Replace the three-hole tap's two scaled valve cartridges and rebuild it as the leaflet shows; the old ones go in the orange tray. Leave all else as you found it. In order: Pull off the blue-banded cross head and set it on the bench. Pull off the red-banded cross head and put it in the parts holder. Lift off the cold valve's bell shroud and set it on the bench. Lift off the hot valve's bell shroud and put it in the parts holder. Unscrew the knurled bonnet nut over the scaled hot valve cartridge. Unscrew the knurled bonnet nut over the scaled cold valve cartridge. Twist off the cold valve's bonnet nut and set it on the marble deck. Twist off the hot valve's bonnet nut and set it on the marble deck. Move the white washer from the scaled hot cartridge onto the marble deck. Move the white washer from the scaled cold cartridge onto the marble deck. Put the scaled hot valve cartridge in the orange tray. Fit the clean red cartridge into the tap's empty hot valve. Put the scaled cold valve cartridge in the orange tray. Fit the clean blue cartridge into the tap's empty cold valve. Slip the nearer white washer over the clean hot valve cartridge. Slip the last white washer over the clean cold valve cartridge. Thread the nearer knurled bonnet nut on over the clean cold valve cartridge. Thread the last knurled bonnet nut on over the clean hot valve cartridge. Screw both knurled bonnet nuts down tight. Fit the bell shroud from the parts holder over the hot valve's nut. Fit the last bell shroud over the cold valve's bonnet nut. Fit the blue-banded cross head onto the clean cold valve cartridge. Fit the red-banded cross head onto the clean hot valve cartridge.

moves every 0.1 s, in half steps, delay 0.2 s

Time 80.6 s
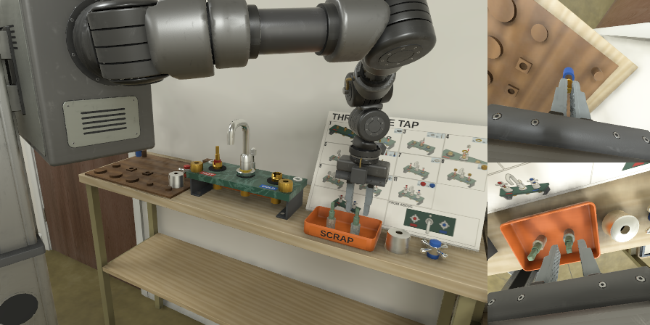C518 R566594440500600500587500451030e553492389 L399587572500600500522500598007e344495563

R500488500500504500513 L608466437500542500500e608466519
R500486500500504500500 L606466436500542500500e614466512
R500486497500506500500 L605466437498542499500e614470503
R500484500500510500500 L605464437497542500500e616454495
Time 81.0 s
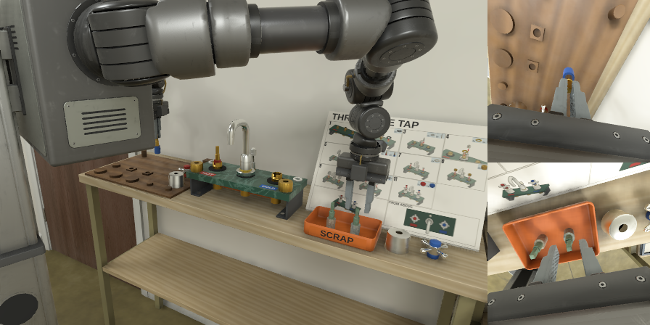C518 R566592440500600500586500449043e553491389 L421580559500600501550499587007e366489568

R498484499500512500500 L606464436498542499500e624448483
R500482500500512500500 L606464436500542500500
R501482498500514500500 L606464436500542500500
R500484500500514500500 L605466437500542500500
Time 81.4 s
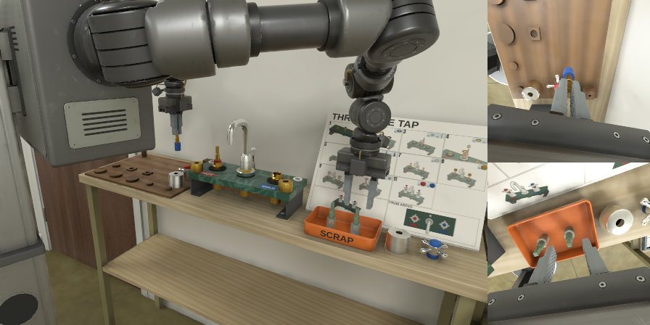C518 R566589440500600500582500442043e553490388 L443573546500600500574500567007e391479565

R497484500500512500500 L606466439500542500500
R498484499500510500500 L603466439500542500500e603470449
R500486500500510500500 L605466437498542499500e598470442
R500486500500510500500 L606464436500542497500e597474434
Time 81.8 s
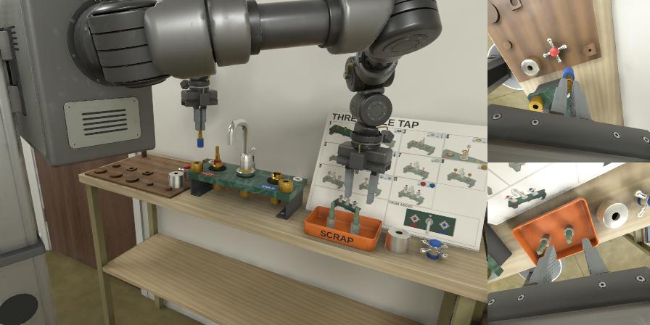C518 R566585440500600500576500435043e553488387 L465566533499600500591501542007e414474556

R500488500500510500500 L605466437501540498500e590476430
R500488500500510500500 L605466440501542498500e589480421
R500488500500508500500 L605466437500542500500e586480413
R500490500500508500500 L601472432498542499500e581484406
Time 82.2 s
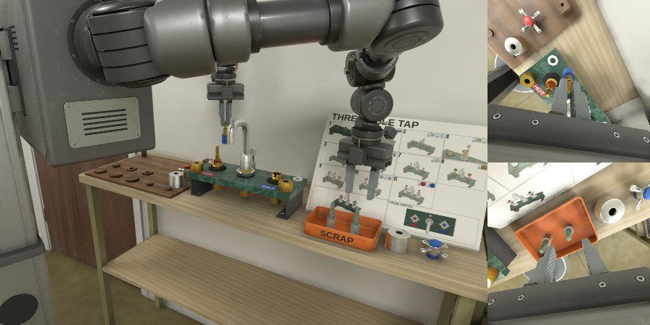C518 R566583440500600500571500430043e553487386 L488558520500600500599500513007e434469541

R500492500500506500500 L598482424500544497500
R498494499500506500500 L587500412501544498500
R500492500500506500500 L575516401501544498500
R500494500 L561530399500540500500
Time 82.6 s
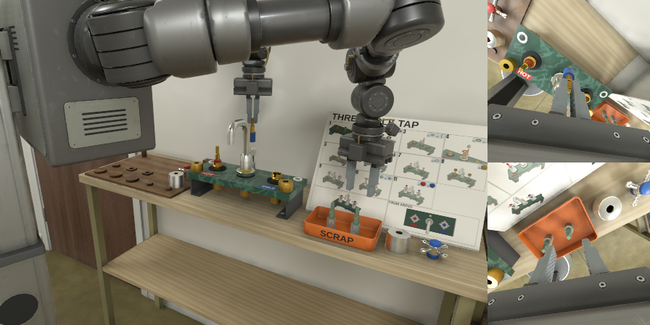C518 R566581440500600500568500426043e553486386 L508555504500600500598500481007e450467520

R500494500500504500500 L550536406498536499500
L537538424498530499500
R497496500500502500500 L526536443501522498500
L515530468501512498500
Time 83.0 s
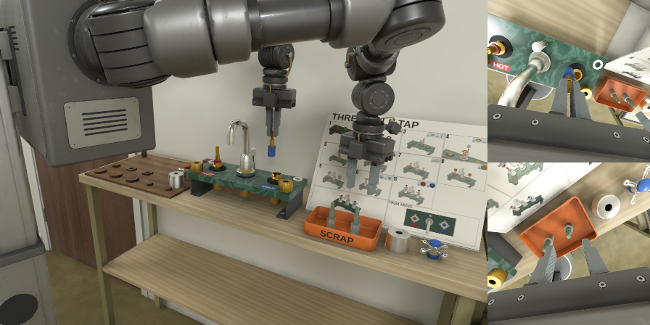C518 R566580440500600500566500424043e553486385 L519562485499600500590500456007e461474502

L506524487
R500498500 L500514500498502499500
hold
L499500502500500500500
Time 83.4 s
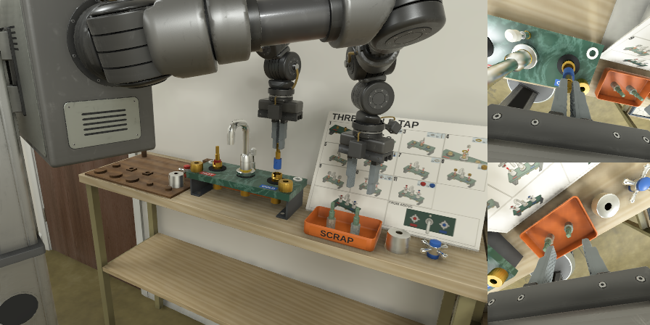C518 R566580440500600500565500424043e553485385 L521567480500600500587500451007e463478497

hold
hold
L500508500
L502516501
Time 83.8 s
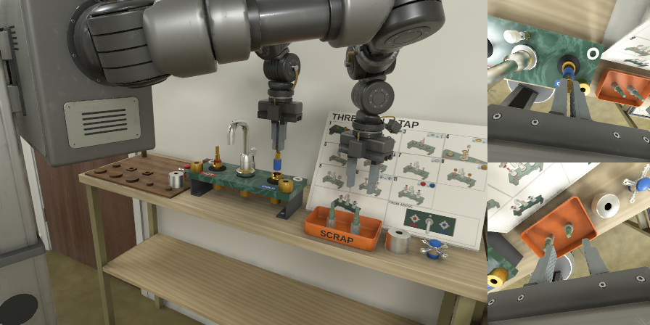C518 R566579440500600500565500424043e553485385 L521567480500600500587500451007e463478497

L502522501
L500524500
L498526499
L500526500
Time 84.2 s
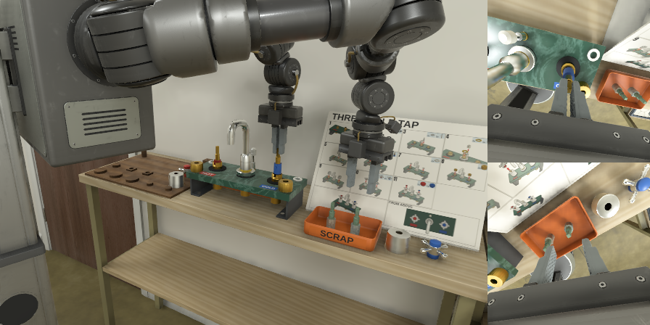C518 R566579440500600500565500424043e553485385 L521571481500600500587500451007e464481497

L499522502
L499516502
L500508500
hold
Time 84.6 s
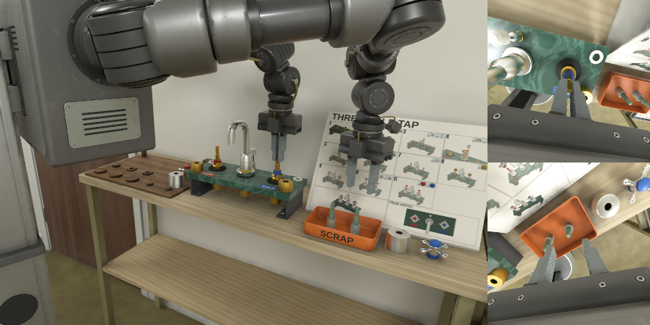C518 R566580440500600500565500424043e553485385 L521576481500600500587500451007e465484498

hold
L500502500500500500523
hold
hold
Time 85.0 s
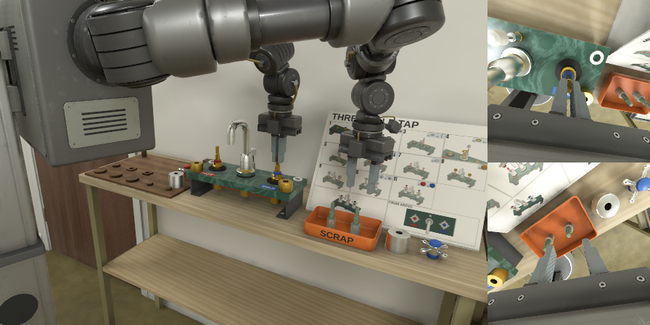C518 R566579440500600500565500424043e553485385 L521576481500600500587500451011e465484497

hold
R499496502 L498490499
R499490502500502500500 L498476499
R493486508500504500500 L497454503500498500513
